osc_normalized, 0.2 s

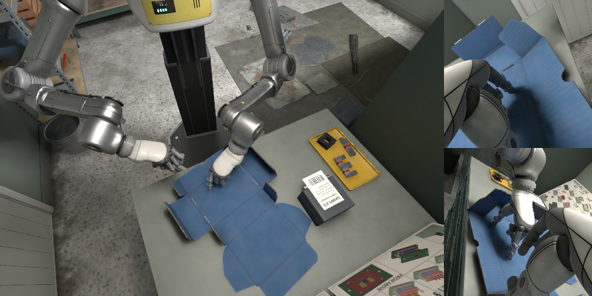R 539 -133 124, 8 18 -98, 27 94 20, 20, tips 15 25 122, 17 76 123, 7 47 80, -11 43 71. L 571 25 16, 1 -1 -100, -55 84 -1, 71, tips 9 8 133, 16 -112 134, 7 -47 80, -11 -44 71. Base. Camera 896 -22 766, -51 9 -86, 22 97 -3

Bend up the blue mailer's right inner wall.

[0.256, -0.029, -0.031, -0.127, 0.005, 0.214, 0.74, -0.007, -0.014, -0.006, -0.002, 0.006, -0.006, 0.000, 0.000, 0.000, 0.000, 0.000, 0.000, 0.048, 0.029, 0.018, -0.056, -0.041, 0.208, -0.34, 0.000, 0.000, 0.000, 0.000, 0.007, 0.009, 0.000, 0.000, 0.000, 0.000, 0.000, 0.000, 0.000, 0.000, 0.000]
